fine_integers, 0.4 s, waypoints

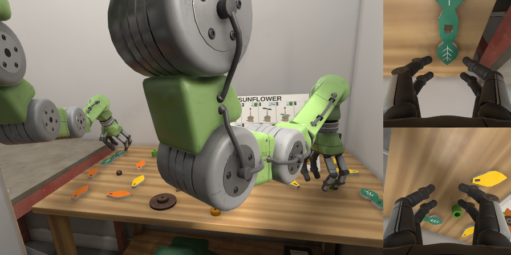R 539 -394 58, 0 0 -100, 76 65 0, 45, tips 18 -31 147, 18 30 147, -18 30 147, -18 -30 146. L 695 469 42, 44 5 -90, -11 99 0, 59, tips 19 37 147, 18 -37 147, -18 -37 147, -18 37 147. Base. Camera -149 -307 402, 88 40 -26, 39 -92 -7
53903,-39385,5821,-13141,-28525,1,4485,1825,-3077,14694,1842,3008,14688,-1842,3032,14656,-1842,-3026,14648,69543,46886,4214,-1490,26850,327,5865,1856,3743,14687,1842,-3722,14679,-1842,-3708,14668,-1842,3692,14691,0,0,0

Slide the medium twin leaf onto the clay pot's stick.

53911,-39388,5813,-13139,-28519,-12,4494,1825,-3102,14689,1842,3012,14683,-1842,2996,14662,-1842,-3034,14642,69501,46880,2148,-1486,26828,351,5889,1856,3811,14656,1842,-3767,14694,-1842,-3637,14658,-1842,3627,14685,13,14,2
